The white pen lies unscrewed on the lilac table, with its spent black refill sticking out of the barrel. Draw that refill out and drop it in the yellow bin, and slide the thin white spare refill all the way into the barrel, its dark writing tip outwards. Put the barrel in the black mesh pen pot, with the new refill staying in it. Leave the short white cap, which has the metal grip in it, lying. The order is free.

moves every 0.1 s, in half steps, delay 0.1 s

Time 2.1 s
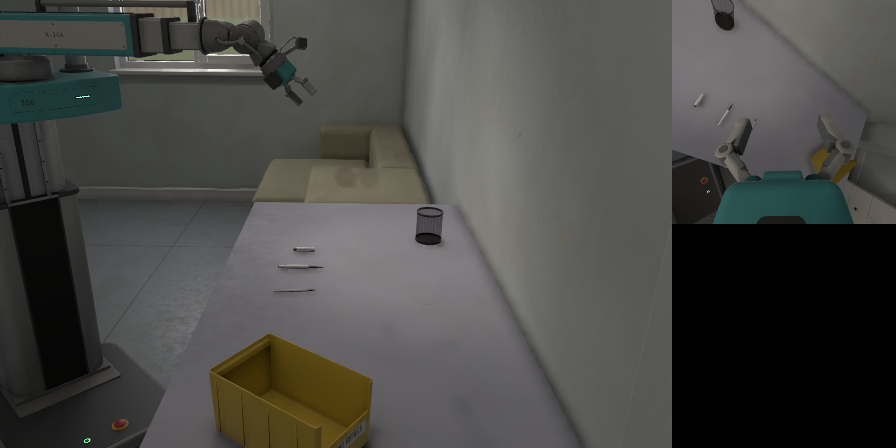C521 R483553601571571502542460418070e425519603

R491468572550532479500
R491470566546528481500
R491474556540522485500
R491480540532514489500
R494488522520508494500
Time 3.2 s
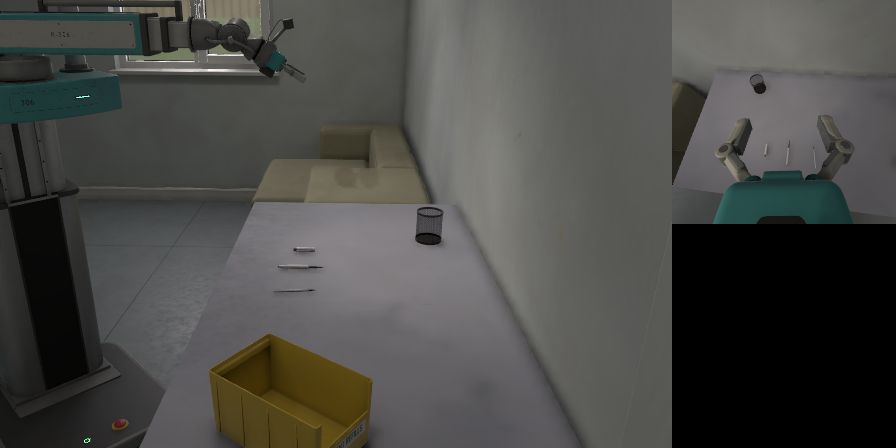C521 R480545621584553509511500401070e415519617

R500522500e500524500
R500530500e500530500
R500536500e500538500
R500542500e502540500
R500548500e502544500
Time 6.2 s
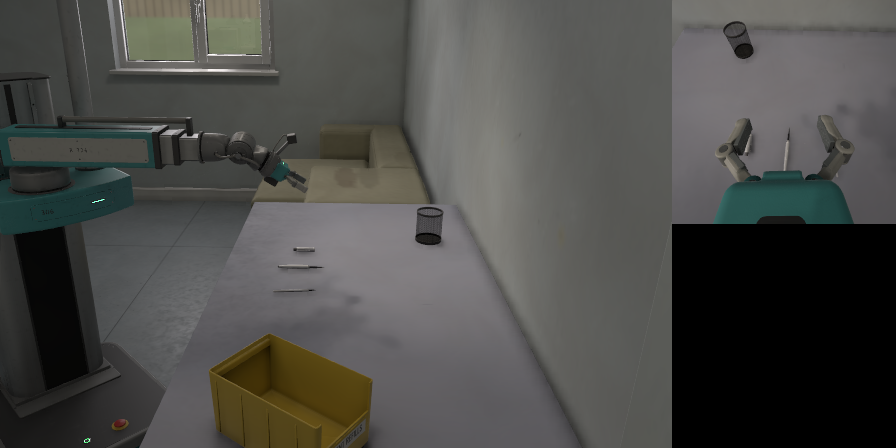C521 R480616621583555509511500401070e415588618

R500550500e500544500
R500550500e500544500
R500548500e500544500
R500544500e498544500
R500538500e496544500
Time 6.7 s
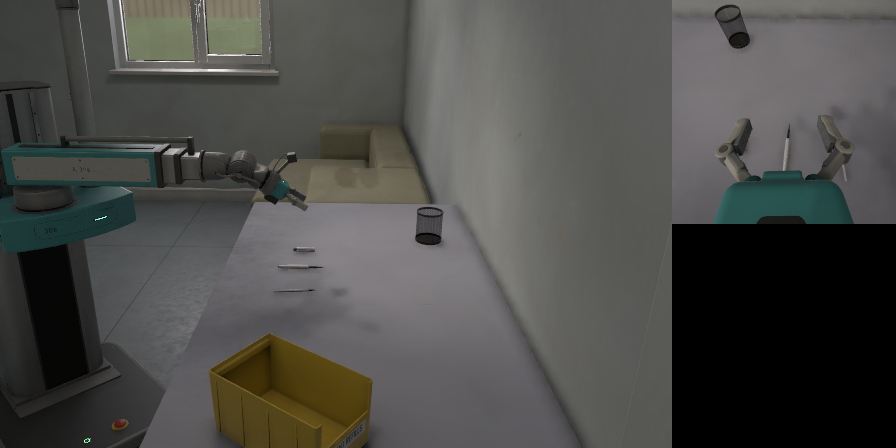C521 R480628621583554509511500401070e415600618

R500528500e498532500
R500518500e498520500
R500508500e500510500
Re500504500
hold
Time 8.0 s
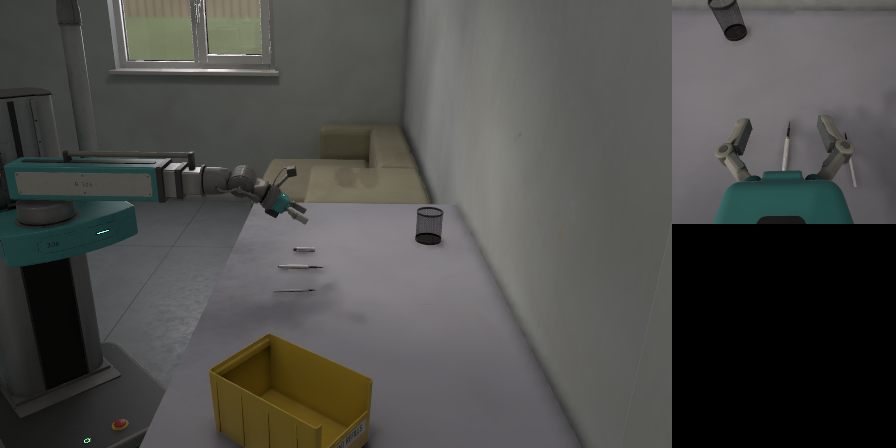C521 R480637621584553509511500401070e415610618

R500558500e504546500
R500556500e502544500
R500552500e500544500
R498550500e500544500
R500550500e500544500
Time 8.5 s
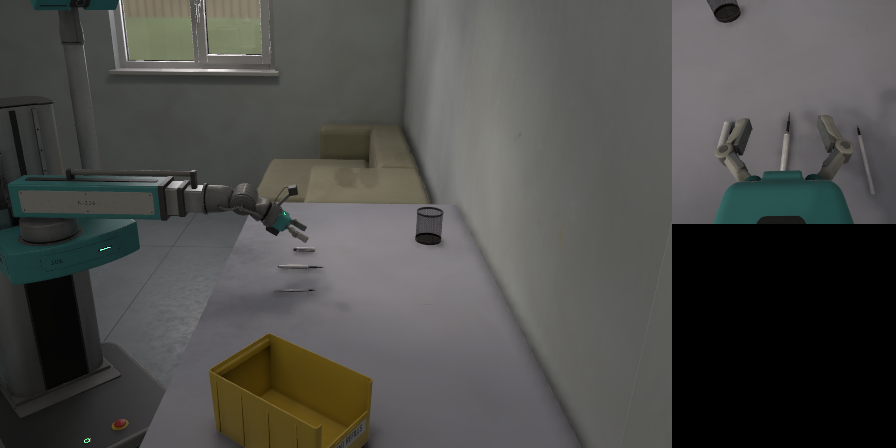C521 R480650621583555509511500401070e415622618

R500550500e500544500
R500548500e500544500
R500540500e496544500
R500526500e496532500
hold
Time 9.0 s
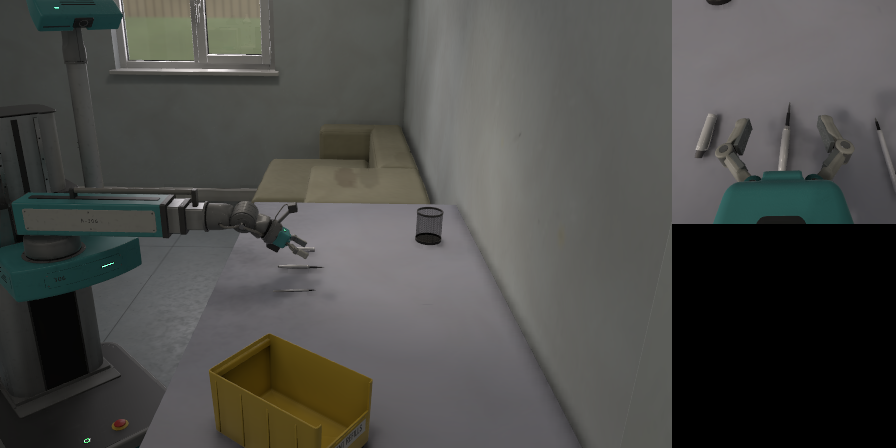C521 R480662621584553509511500401070e415635618

hold
hold
hold
R510508498500500504460
R518516496500498510460
R522522496498498516460
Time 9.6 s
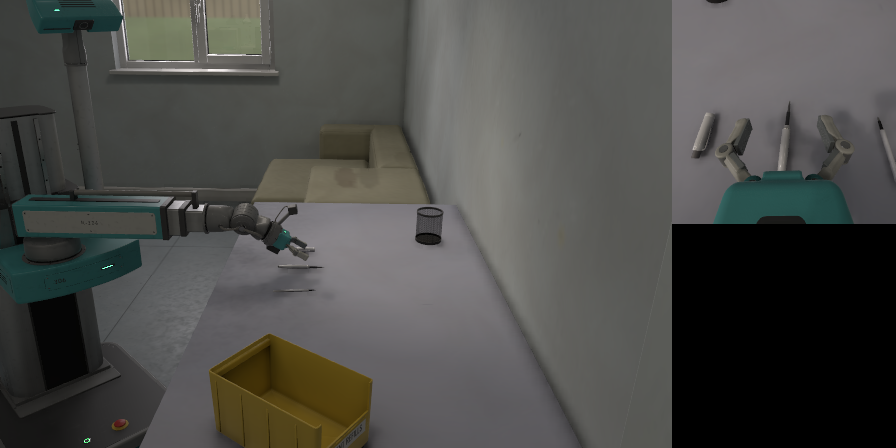C521 R481663621584554509511500401070e416637617

R520526498498500520460
R514524500498500520461
R506520500498500518500
R500516500498500514500
R500512500500500510500
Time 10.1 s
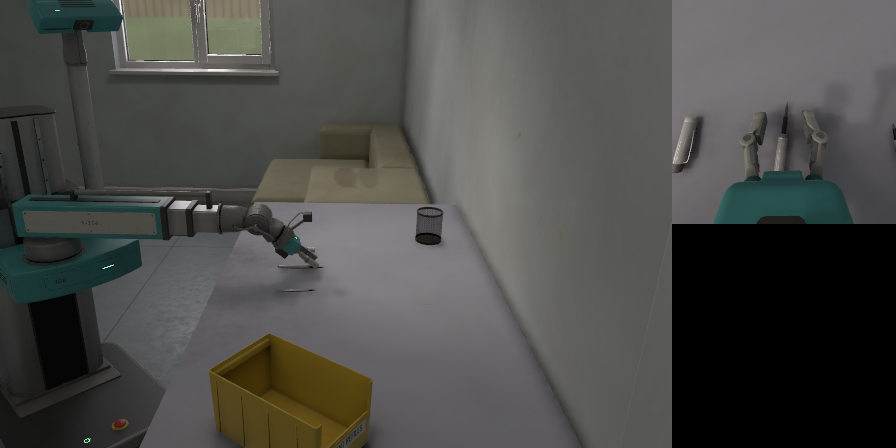C521 R485669620574567509512500401034e425636617

R500506500
hold
hold
hold
R500502500
R500502500498500502500
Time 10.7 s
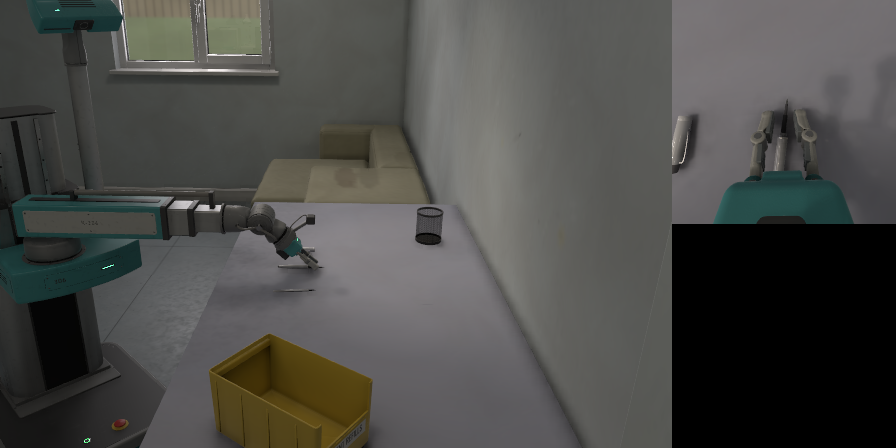C521 R485671620571570508511500401022e426636617

R500502500
R500502500500500502500
R500504500500500504500
R502504500
R500504500500500502500
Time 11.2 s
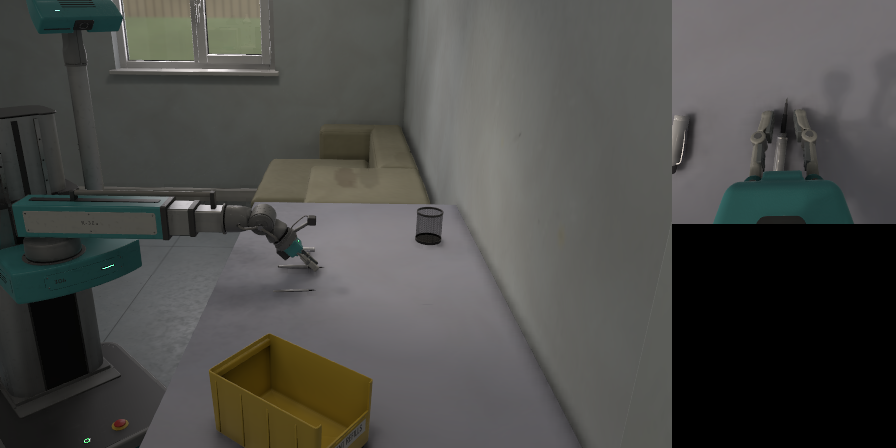C521 R485672620569572508511500401022e427637617

R500504500500500504500
R500502500500500502500
hold
hold
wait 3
R500502500500500502490
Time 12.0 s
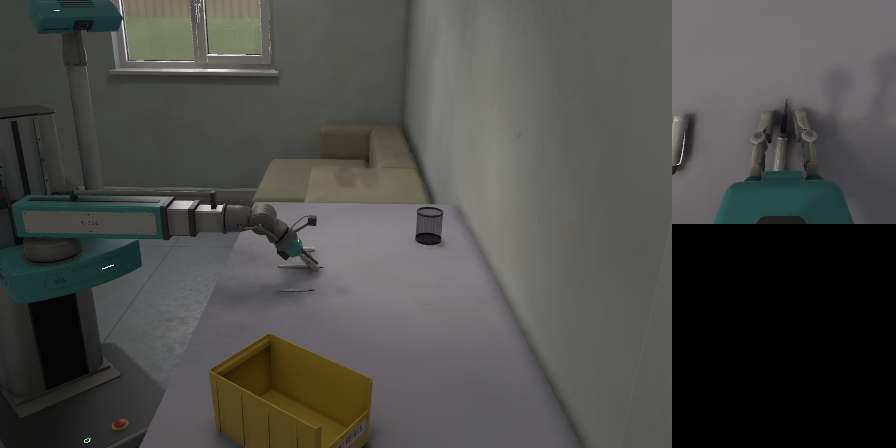C521 R485672620569572508511500401022e427637617

R500502500500500502490
R500502500500500502490
R500502500500500502490
R502502500500500502493
R502502500500500502495
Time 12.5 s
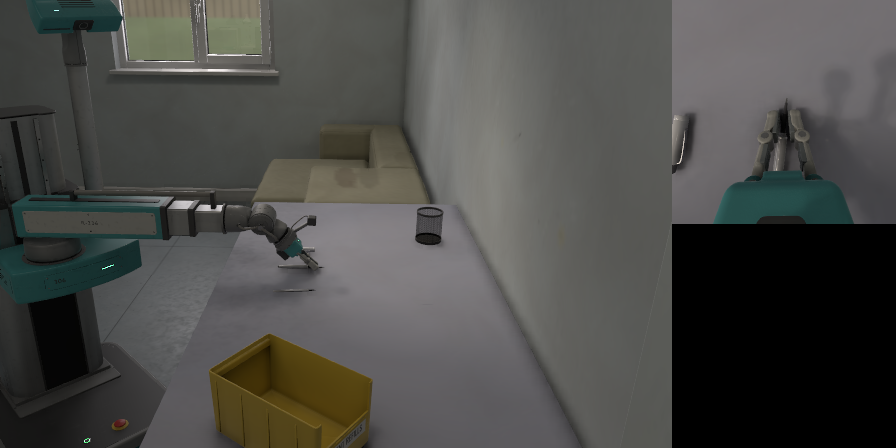C521 R485672620569572508511500401009e427637617

R502502500500500502493
hold
hold
hold
hold
R500502506500484502500
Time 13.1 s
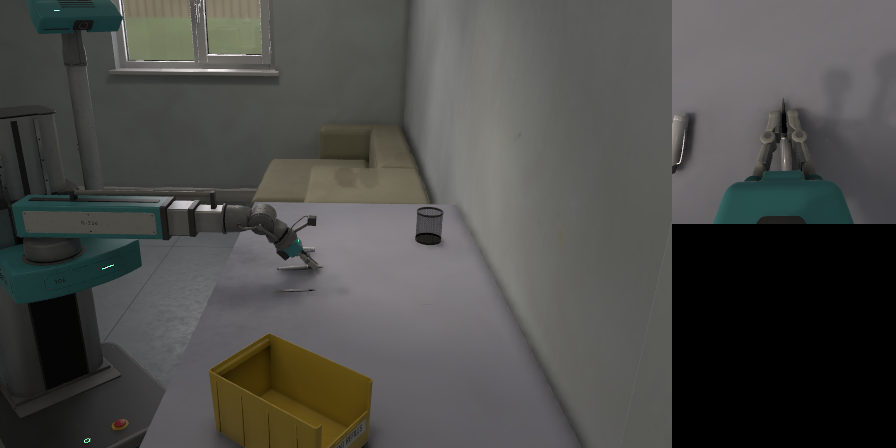C521 R485672620569572508511500401005e427637617

R500502510500472502500
R506502510500478502500
R514502508
R526502508
R538502511
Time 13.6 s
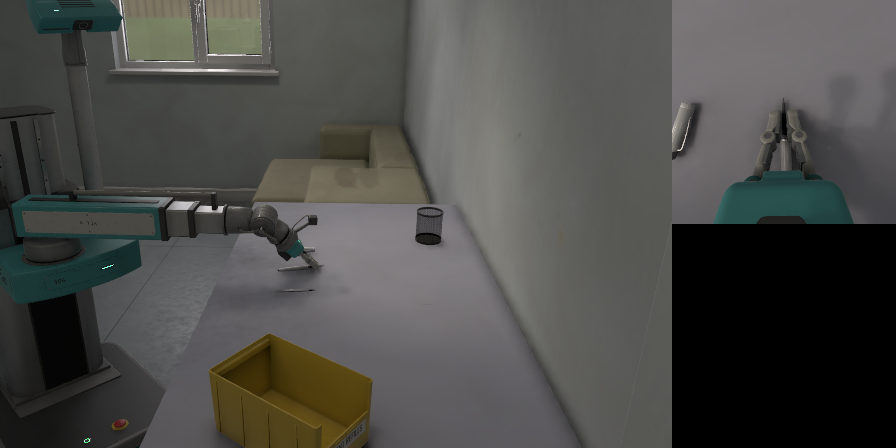C521 R486672622567572517525500403005e429637615

R548500511
R556500513500500500500
R562500515
R560500515
R554500513
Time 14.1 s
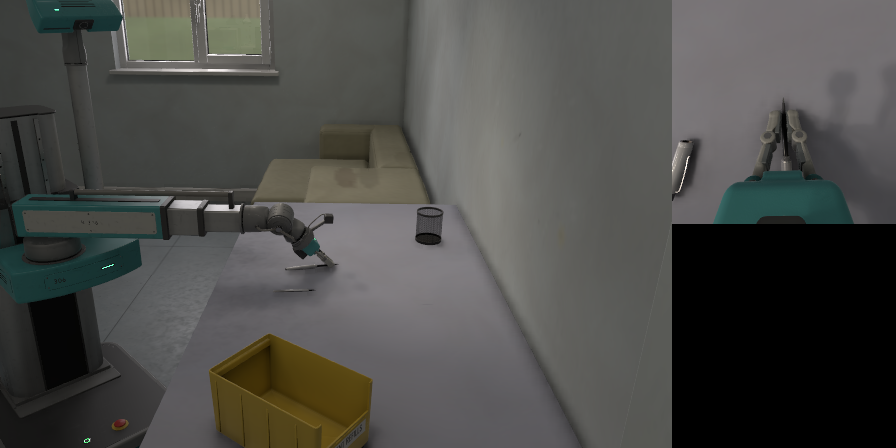C521 R498672625567573517525500403005e441636618

R548500513
R540500511500500498500
R530500507
R518500504
hold
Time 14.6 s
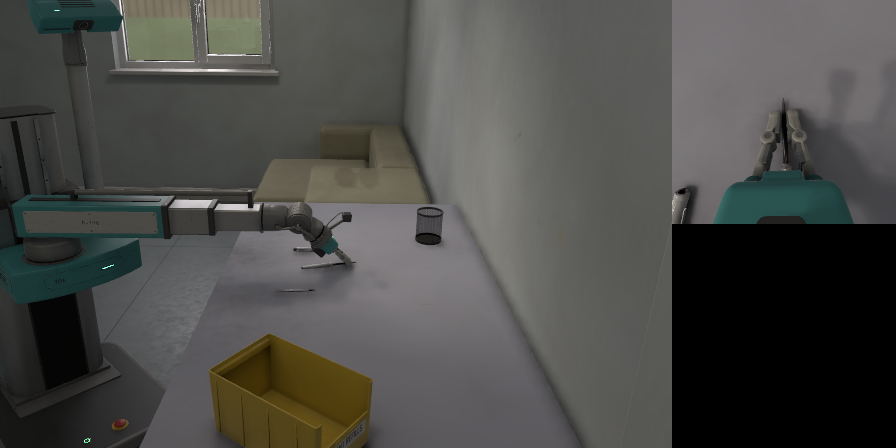C521 R509672628567572517525500403005e452637620

hold
hold
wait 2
R500498498
hold
R500498500
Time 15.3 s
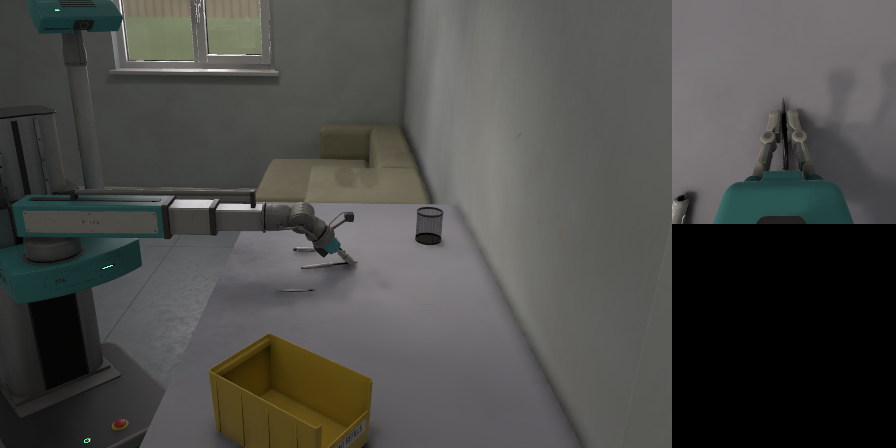C521 R510671628567572517525500403005e453636620

hold
hold
R504498500
R510498502
R518498504
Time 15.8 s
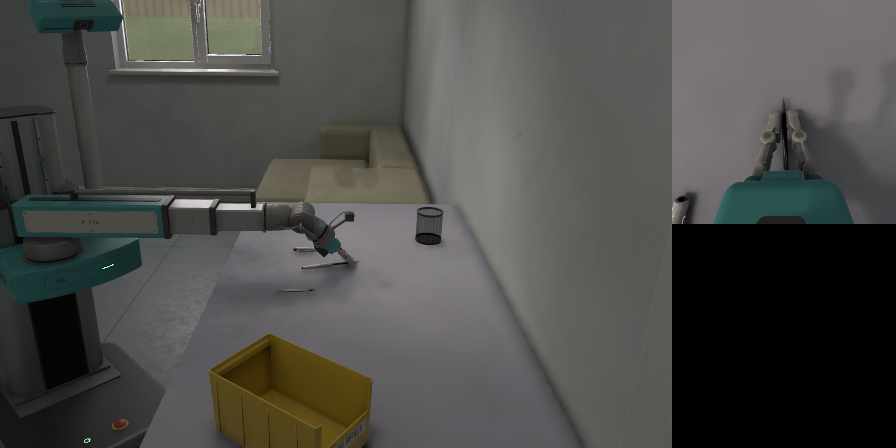C521 R511671628567572517525500403005e453636620

R524498506
R530498509
R534500511
R534500509
R530500509
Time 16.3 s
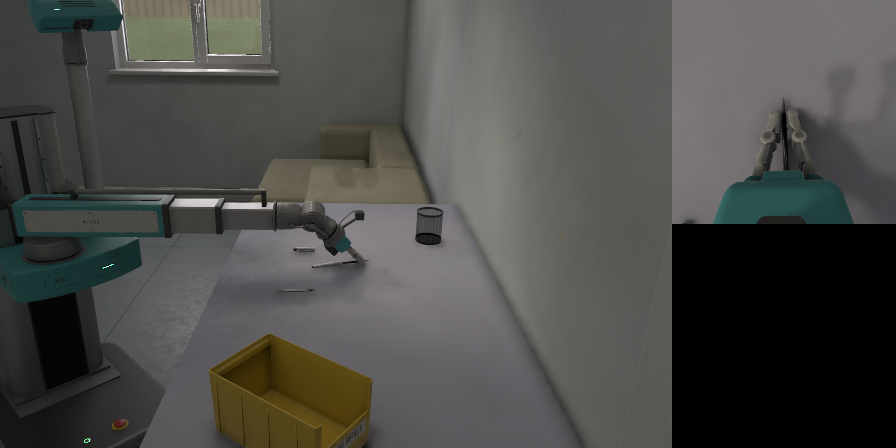C521 R519671630567572517525500403005e460636622

R524498506
R518498504
hold
R502500502
hold
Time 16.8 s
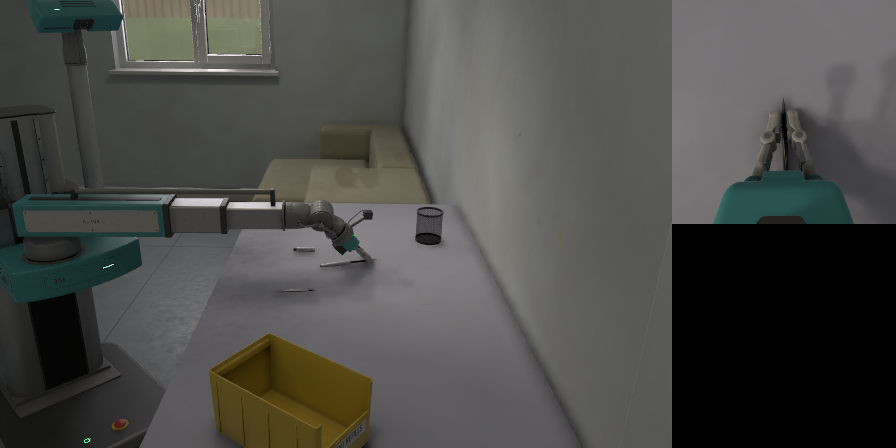C521 R523671631567572517525500403005e466636623

hold
hold
hold
R500502500
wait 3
R504500500
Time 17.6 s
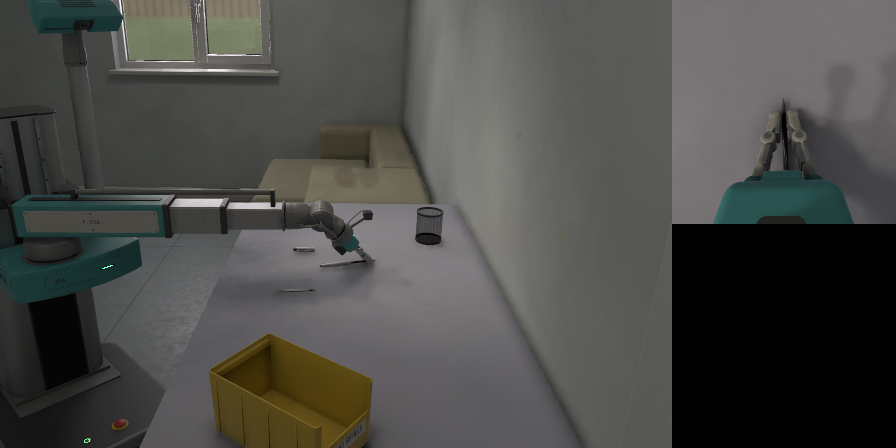C521 R523671631567572517525500403005e466636623

R510500502
R518500504
R522500506
R526500506
R528500507
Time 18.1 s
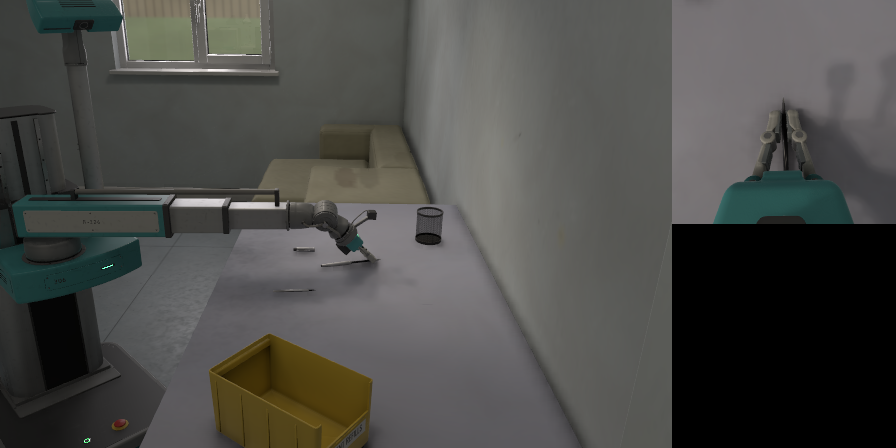C521 R527672632567572517525500403005e469636624

R530500507
R528498509500500498500
R528498509
R526498506500500498500
R524498504
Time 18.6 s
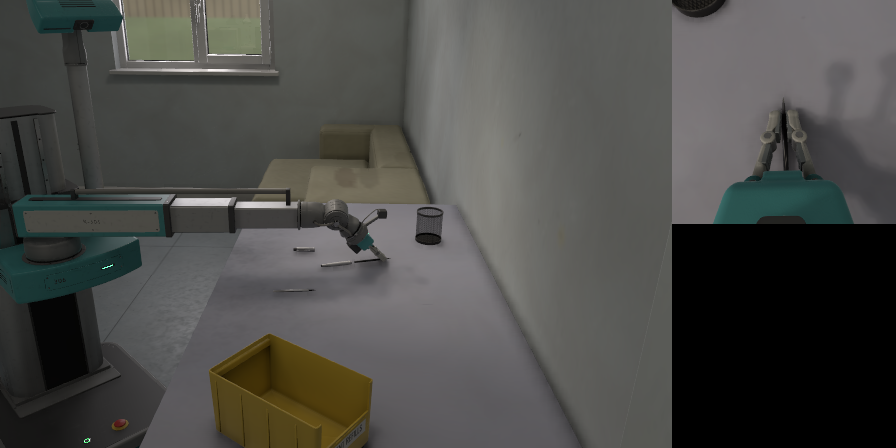C521 R534671634568572517525500403005e477636626

R518498504502500498500
hold
R502500502
hold
hold
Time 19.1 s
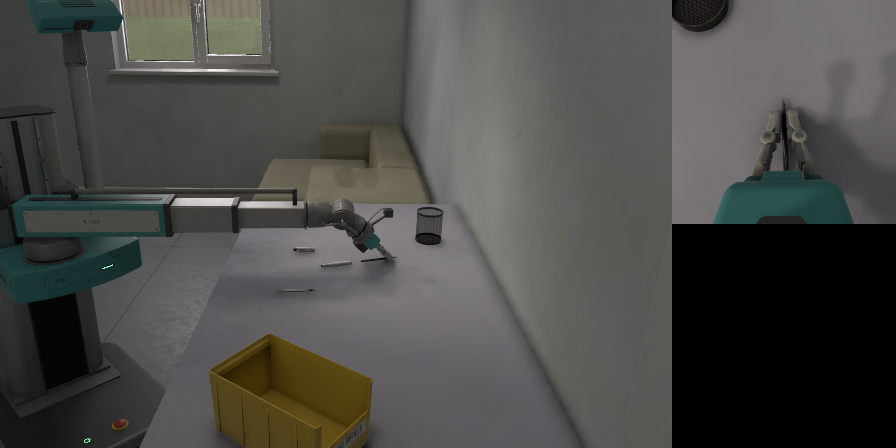C521 R538671635568571518525500403005e480636626

hold
R500494500
R500480500e500482500
R500466500e500466500
R500452500e498458498
R500444500e494456498
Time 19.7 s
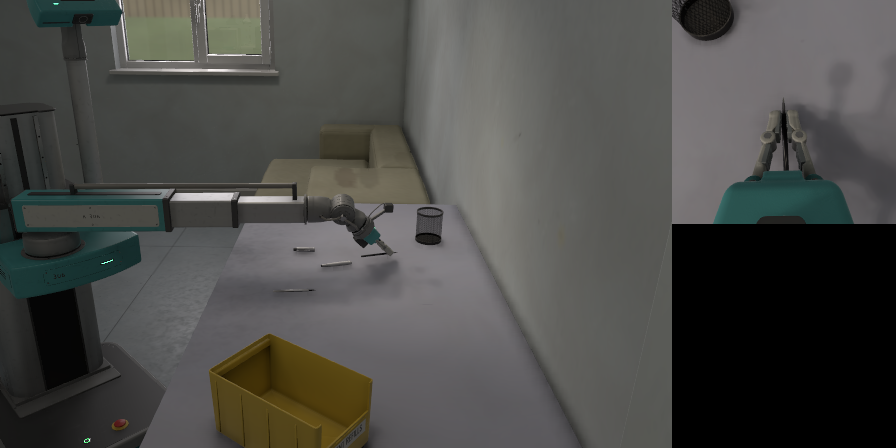C521 R538666635568571518525500403005e480633627

R500440500e494454498
R500444500e496456498
R500448500e498456500
R500448500e498456500
R500448500e498456500
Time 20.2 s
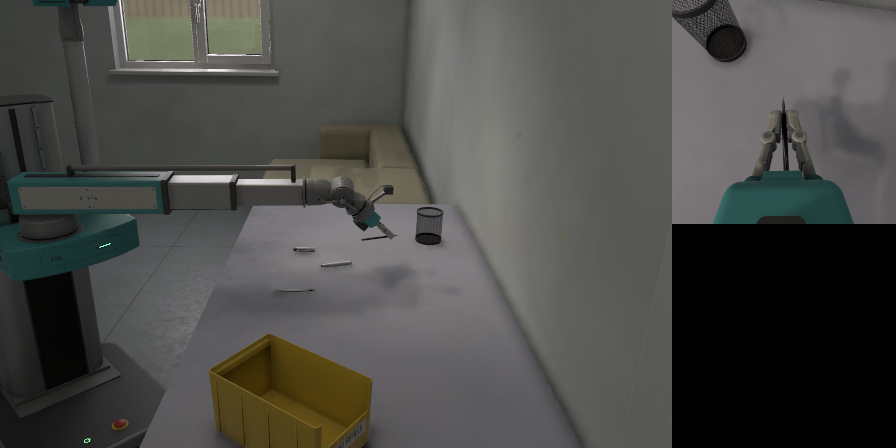C521 R538653635570569518525500403005e480620626

R500446500e498456500
R500448500e498456500
R500448500e498456500
R500454500e502456500
R498466500e504462500
